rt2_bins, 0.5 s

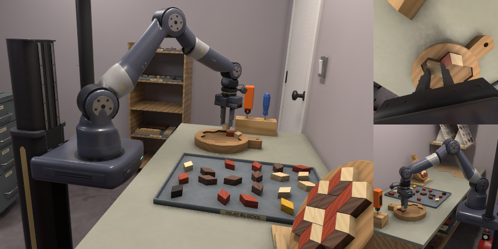R 463 373 83, -1 0 -100, 88 -47 -1, 28. Base. Camera 513 -855 404, -17 95 -27, 98 19 4

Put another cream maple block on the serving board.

0 128 128 115 128 128 128 254 128 128 128
